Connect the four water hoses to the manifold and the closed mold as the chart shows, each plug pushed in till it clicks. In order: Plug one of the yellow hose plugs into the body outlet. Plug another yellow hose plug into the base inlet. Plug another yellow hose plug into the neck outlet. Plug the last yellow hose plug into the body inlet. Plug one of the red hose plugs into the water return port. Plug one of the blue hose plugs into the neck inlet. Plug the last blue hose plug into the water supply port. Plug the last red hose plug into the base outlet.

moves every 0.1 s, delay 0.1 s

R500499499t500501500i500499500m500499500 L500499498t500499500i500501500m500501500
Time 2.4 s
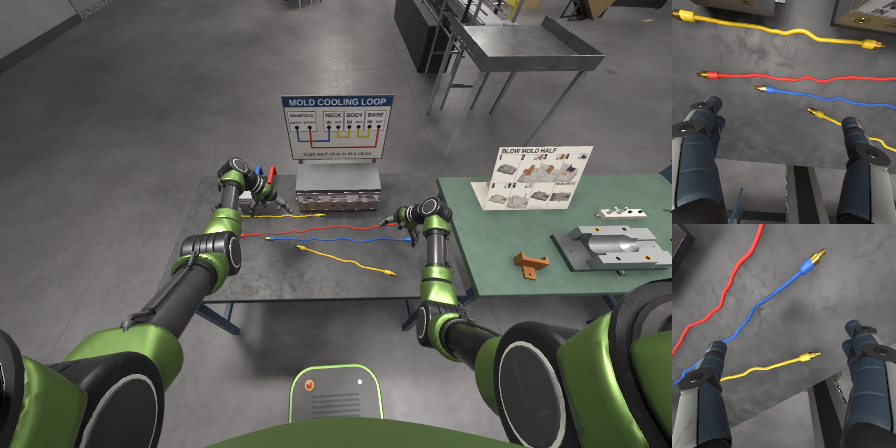C556 R563708382498600510584507445126t500425646i512574647m488574647e564651282 L437696399500600504600500507126t500575645i512426647m488426647e434623311

R499500499501499499500t500509500i500491500m500491500 L497500497501500500500t500491500i500509500m500509500
R499501500501498498500t500512500i500488500m500488500 L492503496502500501500t500488500i500512500m500512500
R497502501503495494500t500511500i500489500m500489500 L480508491503500502500t500489500i500511500m500511500
R496504502504491491500t500510499i500490499m500490499 L467513487505501503500t500489500i500511500m500511500
R494505503506487487500t500511500i500489500m500489500 L455518480507501505500t500489500i500511500m500511500
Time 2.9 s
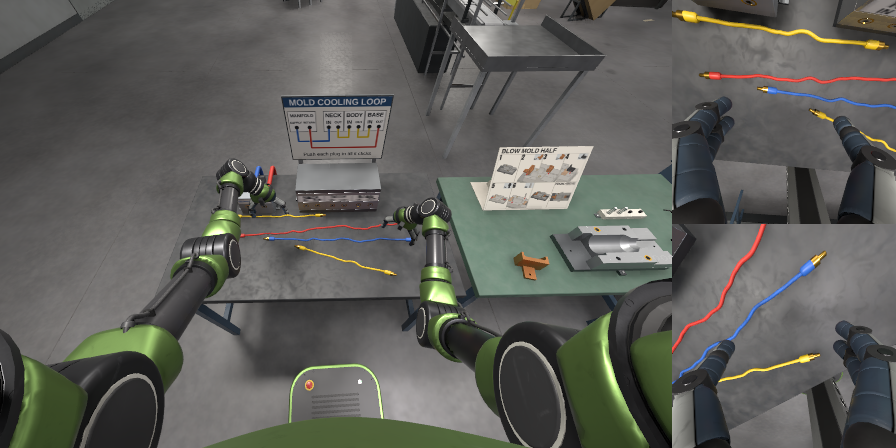C556 R563709383500599511585506447109t500436646i512562647m488562647e563651282 L434697398499600505600501507110t500564646i512437647m488437647e434625310

R492505504508485485500t500511500i500489500m500489500 L447522475509502506500t500489500i500511500m500511500
R491504505509484484500t500512500i500488500m500488500 L443523470509502507500t500489500i500511500m500511500
R490503506509483484500t500511500i500489500m500489500 L443523466509502508500t500489500i500511500m500511500
R490502506508483484500t500511500i500489500m500489500 L444521462509502508500t500489500i500511500m500511500
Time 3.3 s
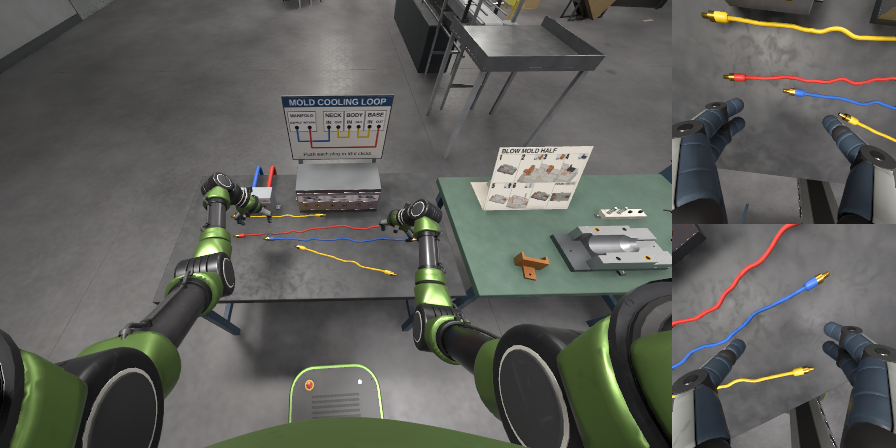C556 R561710384513597519592496461083t500449646i512549647m488549647e561652280 L419704392493599514600506505084t500551646i512450647m488450647e429633300

R489502507508483484500t500504500i500497500m500497500 L446520459509502509500t500489500i500511500m500511500
R489501506508483484500t500516498i500488499m500488499 L448518456509503509500t500489500i500512500m500512500
R488500506508482484500t500504500i500497500m500497500 L451516452508503510500t500488500i500512500m500512500
R488499506508482484500t500517497i500486498m500486498 L454514448507503510500t500488500i500512500m500512500
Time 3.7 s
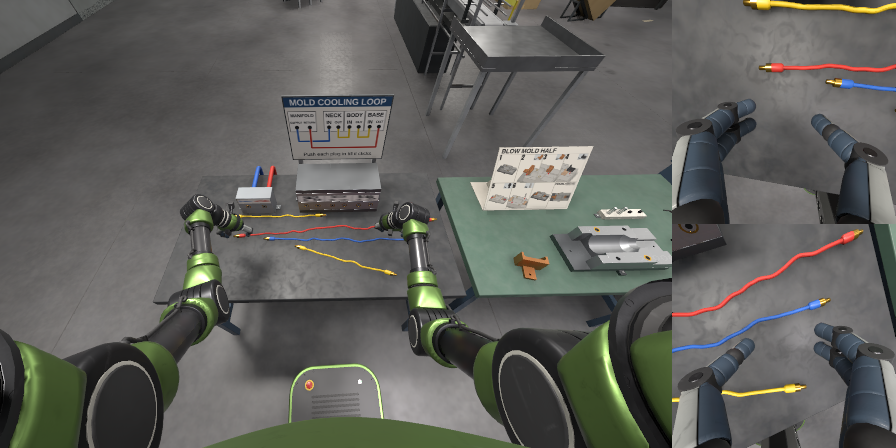C556 R558711387525591532596482478063t500460646i512540647m488540647e559652279 L401711379485596524599515504058t500538646i512463647m488463647e427643287

R487498506508482485500t500495500i500502500m500502500 L456512445507502511500t500498499i500502499m500502499
R486497506508482485500 L460510442507502511500t500489497i500509498m500509498
R485497505508482485500t500491501 L463508440506503511500t500495500i500505500m500505500
R484496505507481485500 L468505437505503511500t500490498i500508499m500508499
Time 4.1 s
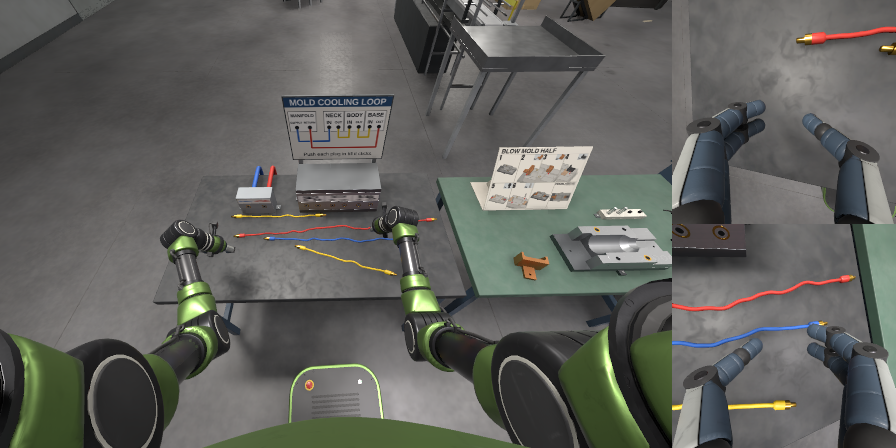C556 R554711390532583546594466495053t500465645i512535646m488535646e557653277 L386715363475591532597526503040t500529645i512472646m488472646e429651271

R483496505507481485500 L472502435504503512500t500480493i500516496m500516496
R482495505507481485500 L477499433504503512500t500496499i500503499m500503499
R481495504507481485500 L482496431504504513500t500506502i500496501m500496501
R480494504507481485500 L487494430503504513500i500492503m500492503
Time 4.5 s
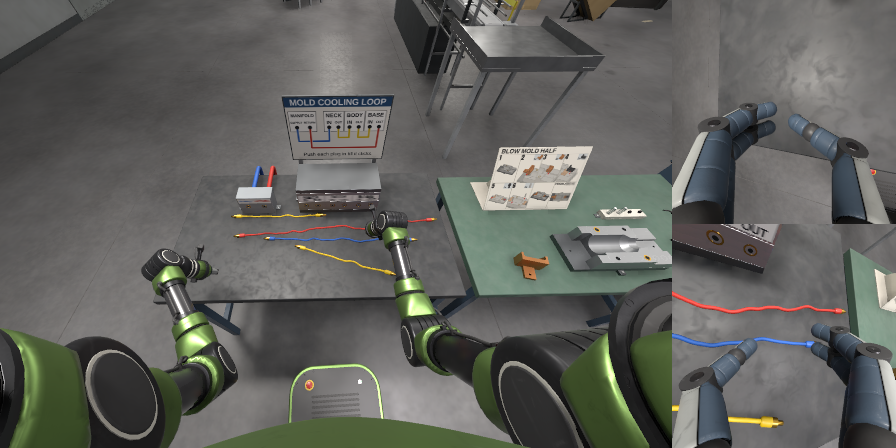C556 R549709393534573559586450511060t500461645i512538646m488538646e555654275 L376716342465585539593537501010t500512641i512485644m488485644e435656255

R479493503507481485500 L492491430502504513500
R478493502507481485500 L496488433501503512500t500503501
R477494501507481485500 L500486437500503511500
R476494501507481485500 L502487448500502509500
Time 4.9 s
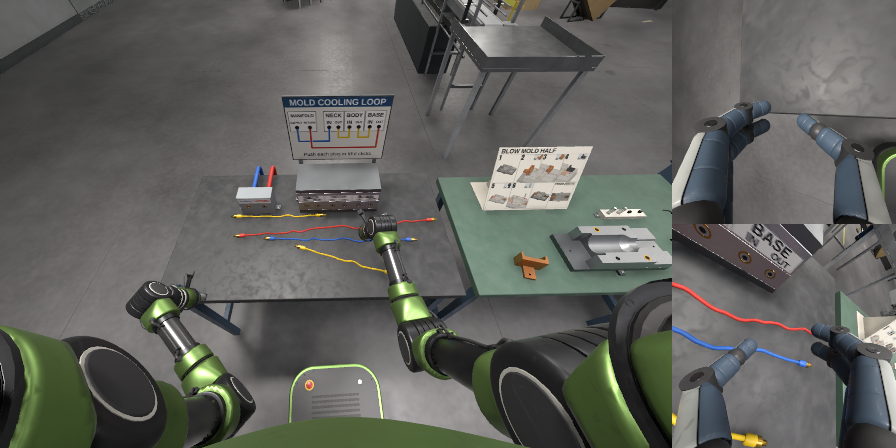C556 R542707394532562572573435523060t500461645i512538646m488538646e553654274 L372714320456579543587550498029t500523645i512477647m488477647e447658241

R475493501507481486500 L504490462500502507500
R474493500507481486500 L503493477
R474493499507481486500
R473494498506481485500 L501498495499500501500
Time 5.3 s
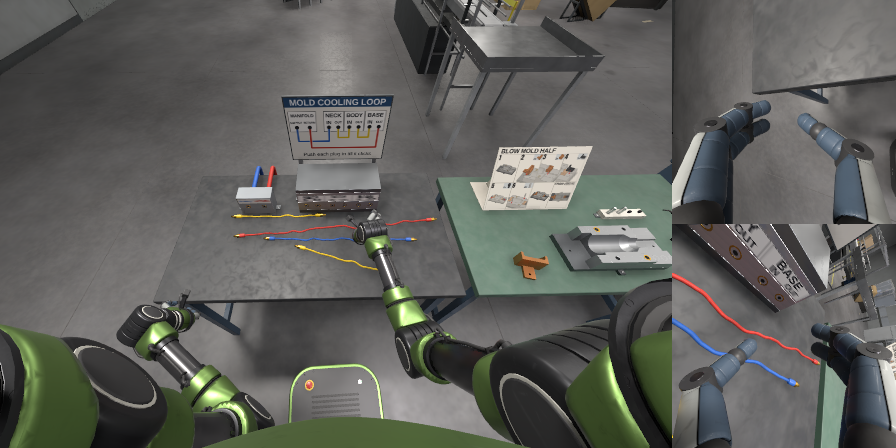C556 R533705395525551583555423531060t500461645i512538646m488538646e551655272 L373710306451575545582557496030t500524645i512477647m488477647e457657234

R473493497506481485500
R472493495506481485500
R472493494506481485500
R471494493507481485500
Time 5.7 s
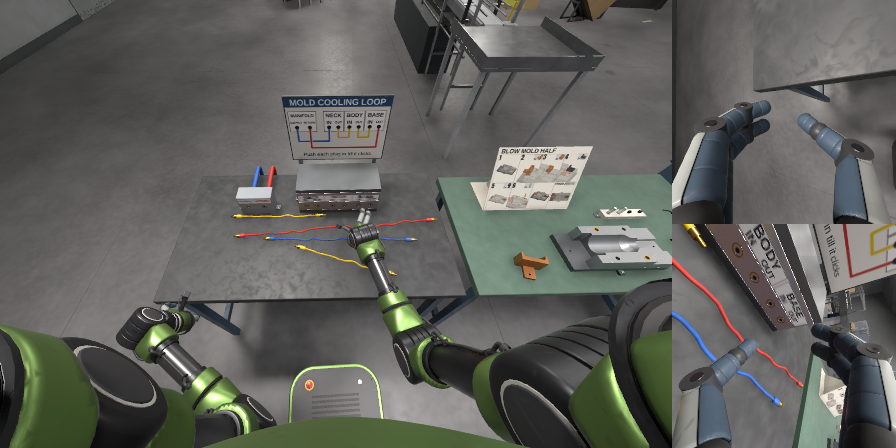C556 R524703395514542590534413535060t500461645i512538646m488538646e551655269 L373710305450575544582558495030t500524645i512477647m488477647e458657233

R471494493507480485500
R470495492506480485500
R470495490506481485500
R470495489506481485500
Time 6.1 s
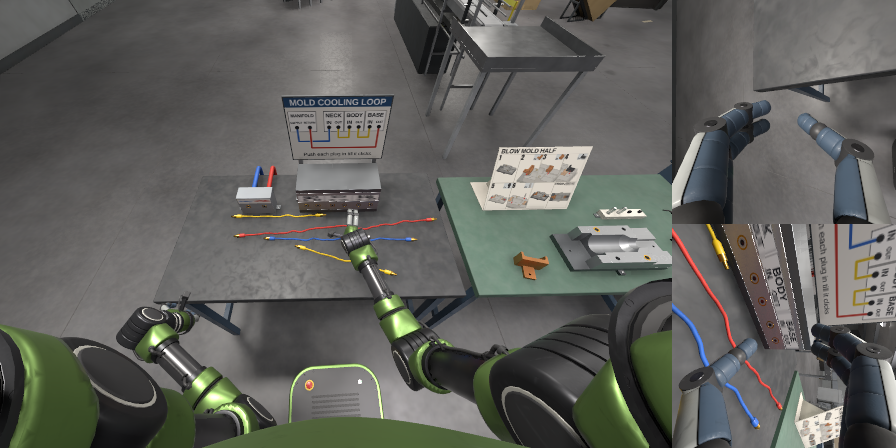C556 R514701393500533594511406533060t500461645i512538646m488538646e550656267 L373710305450575544582558495030t500524645i512477647m488477647e458657233

R470496488506481485500
R470496488506481485500
R470497487506481485500
R471497485506481485500
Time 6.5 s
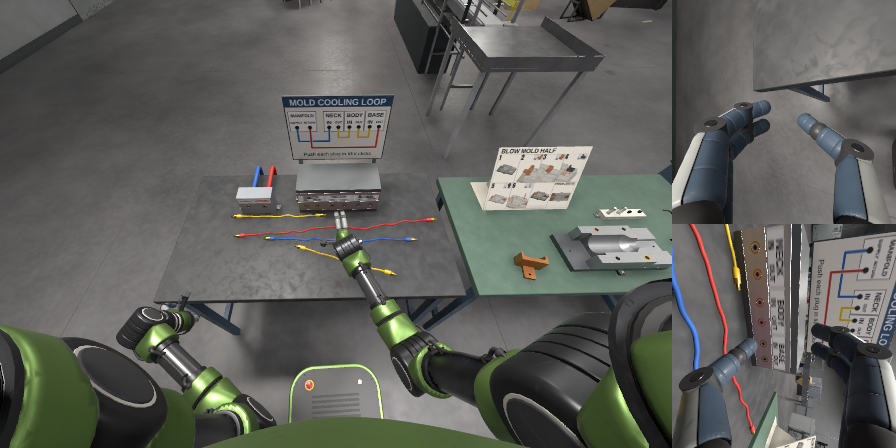C556 R504700389485528595488404527060t500461645i512538646m488538646e549656265 L373710305450575544582558495030t500524645i512477647m488477647e458657233

R471498484506481485500
R471498483506481485500
R472499482506481485500
R472499482507481485500
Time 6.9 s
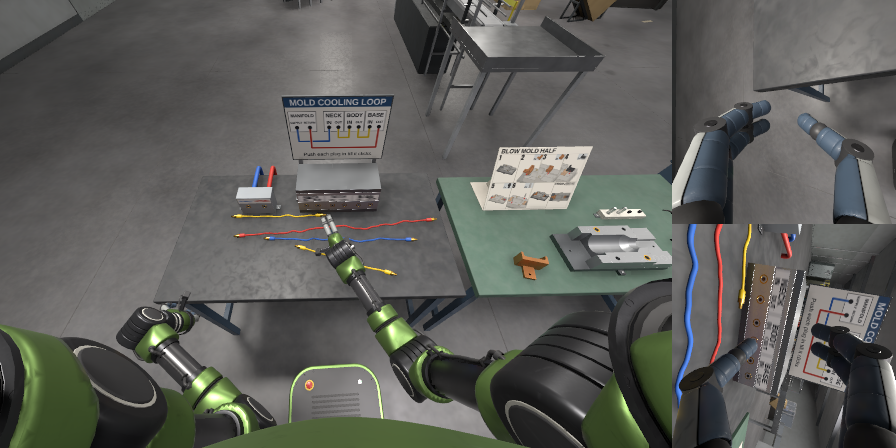C556 R494699385469526592467407516060t500461645i512538646m488538646e549656262 L373710305450575544582558495030t500524645i512477647m488477647e458657233

R473500481507481485500
R473500480507481484500
R474501479506482484500
R474501478507482484500
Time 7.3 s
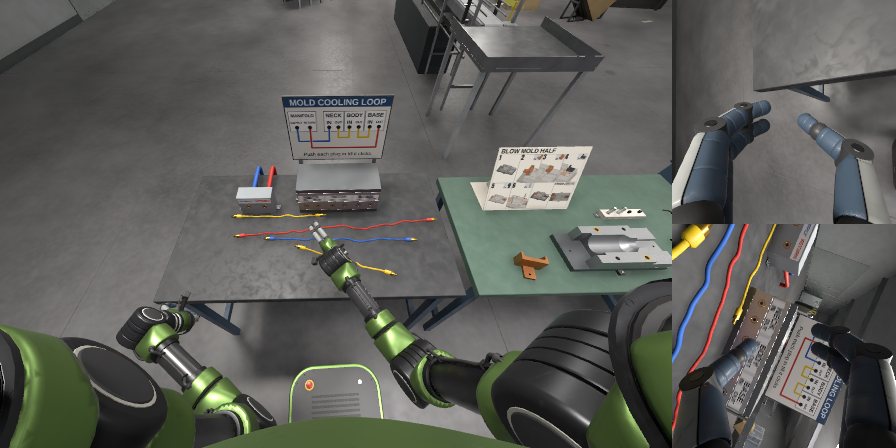C556 R485699379455526585450413500060t500461645i512538646m488538646e549657260 L373710305450575544582558495030t500524645i512477647m488477647e458657233

R475502478507482484500
R476503477507482484500
R477503477507482484500
R478503476507482484500
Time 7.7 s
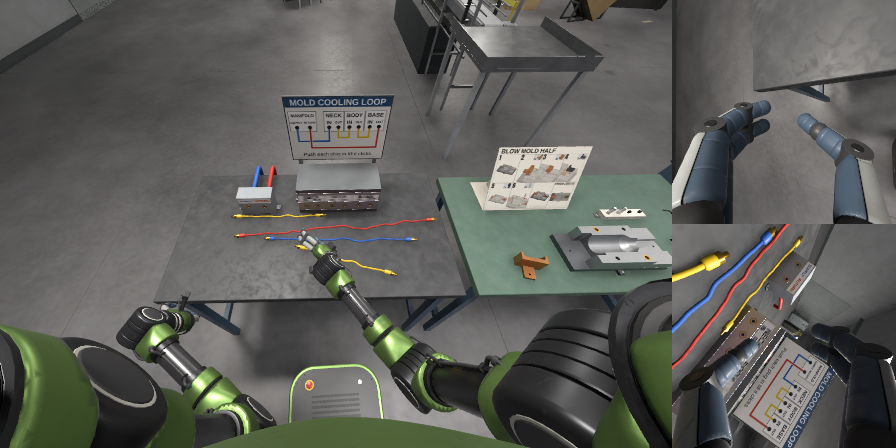C556 R475700370442529576436426480060t500461645i512538646m488538646e550657258 L373710305450575544582558495030t500524645i512477647m488477647e458657233

R479504475507482484500
R480504475507482484500
R481505475507483484500
R482505475508483484500
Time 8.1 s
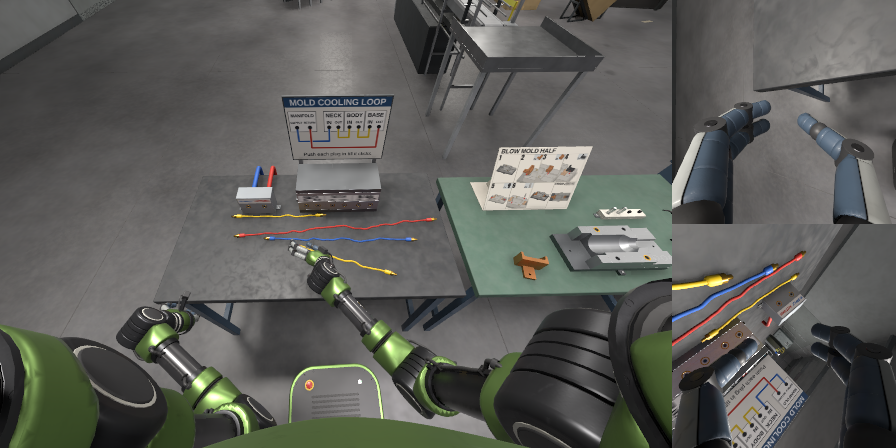C556 R468701363435534567430439463060t500461645i512538646m488538646e550657256 L373710305450575544582558495030t500524645i512477647m488477647e458657233

R483505474508483484500
R484505474508483484500
R485505474508483484500
R486506475508483484500
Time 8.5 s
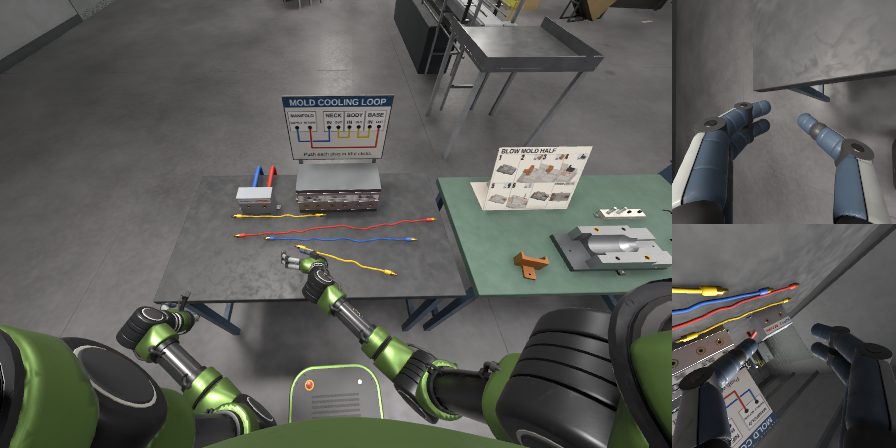C556 R463703355429541558429456445060t500461645i512538646m488538646e551657255 L373710305450575544582557495030t500524645i512477647m488477647e458657233

R487506475509483483500
R488506475509483483500
R489505475509483483500
R490505475509484484500
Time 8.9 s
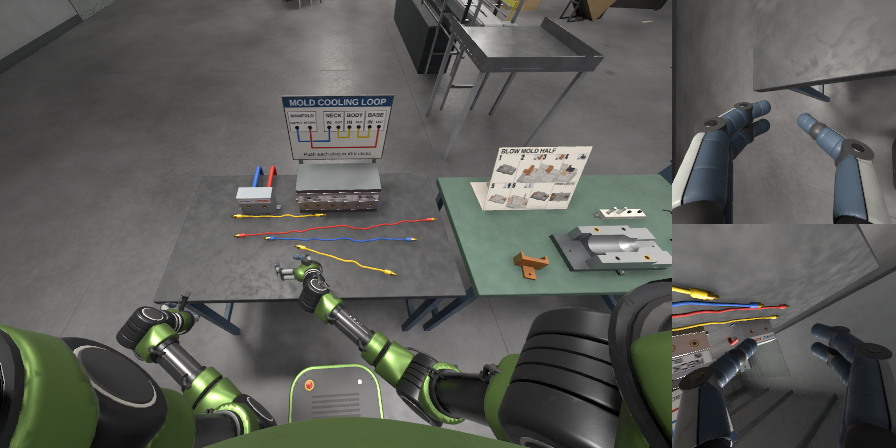C556 R458706347428550549435475428060t500461645i512538646m488538646e552658253 L373710305450575544582557495030t500524645i512477647m488477647e458657233

R492505475510484484500
R493506475510484484500
R494506476510484483500
R494506477510484483500
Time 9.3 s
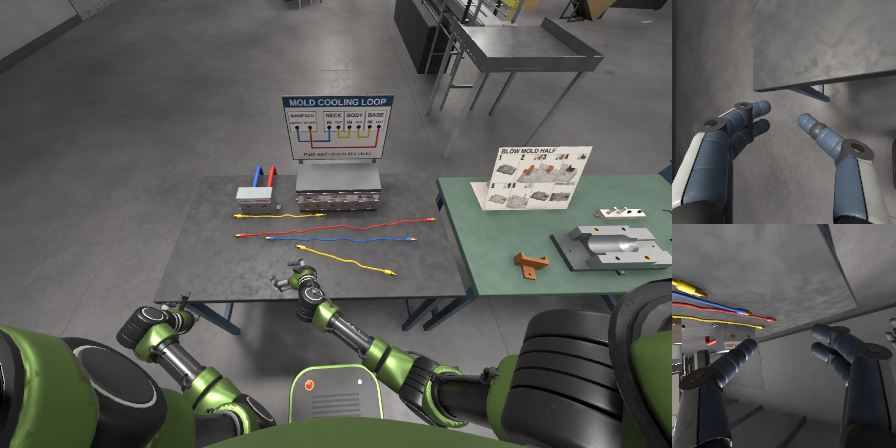C556 R455708339430558541446495416060t500461645i512538646m488538646e553658252 L373710306450575544582557495030t500524645i512477647m488477647e458657234

R494505477510484484500
R495504478511485484500
R496504478511485484500
R497504479512485484500
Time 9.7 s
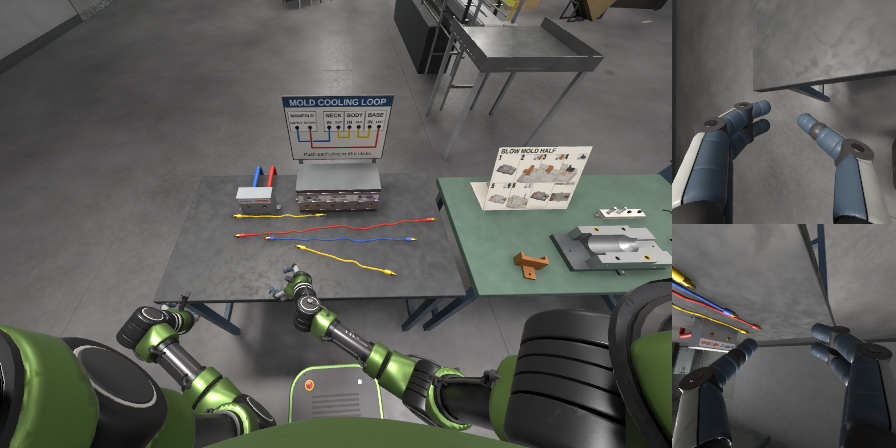C556 R453710332435566537463514408060t500461645i512538646m488538646e555658250 L373710306450575544582557495030t500524645i512477647m488477647e458657234

R498504479512485484500
R499503480512486484500
R499502482511487485500
R499501486509489488500
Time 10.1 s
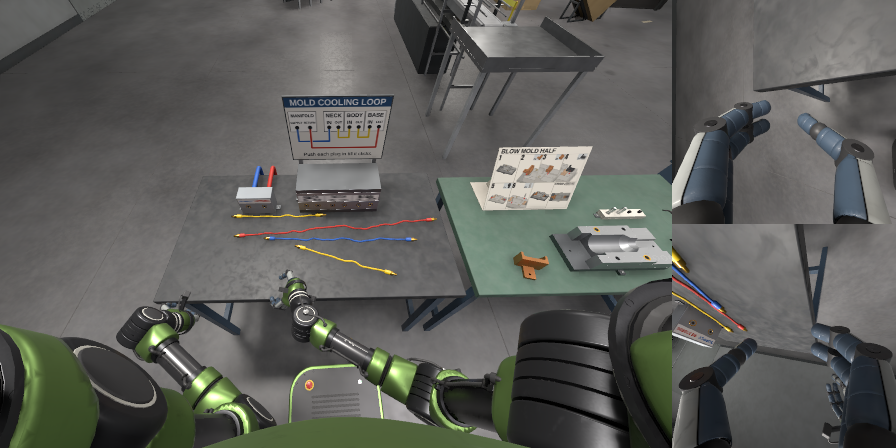C556 R452712325442573536482532407060t500461645i512538646m488538646e556658249 L373710306450575544582557495030t500524645i512477647m488477647e458657234

R499501489507492491500
R500500493504495495500
R501500496502497497500
R501499498
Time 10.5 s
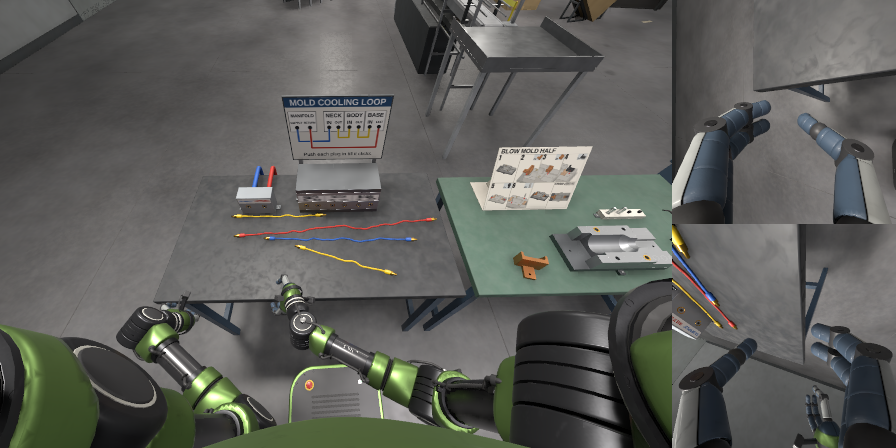C556 R452712321447576537496541409060t500461645i512538646m488538646e557658249 L373710306450575544582557495030t500524645i512477647m488477647e458657234

hold
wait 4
R501499498
L501498498
hold
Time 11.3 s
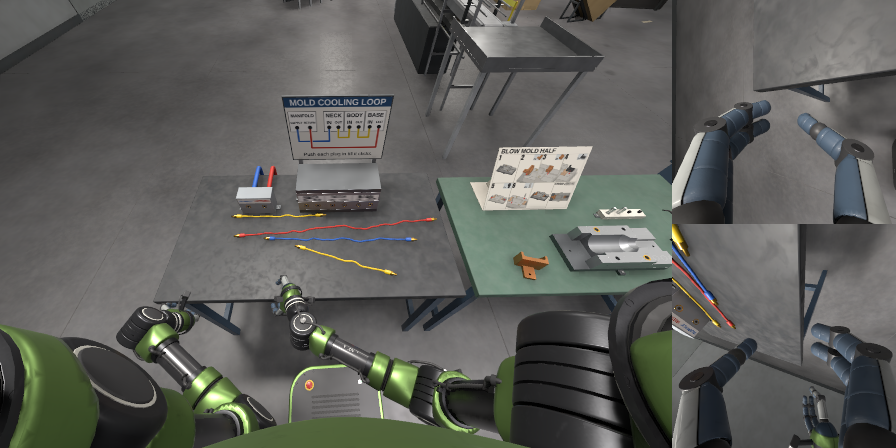C556 R452712321447577537498542409060t500461645i512538646m488538646e557658249 L373710306450575544582557495030t500524645i512477647m488477647e458657234

hold
L501499499
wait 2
B502502500
B507506500
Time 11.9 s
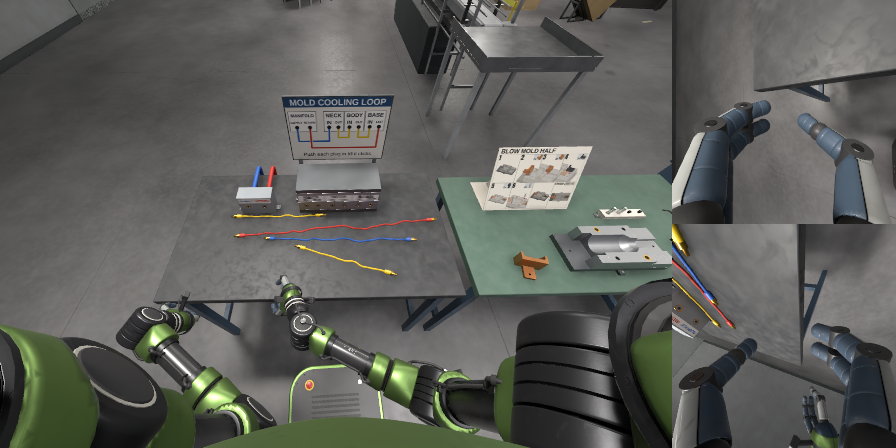C556 R452712321447577537498542409060t500461645i512538646m488538646e557658249 L373710305450575544582557495030t500524645i512477647m488477647e458657234

R501500500 B514511499
B522517498
B529524498
B535529498
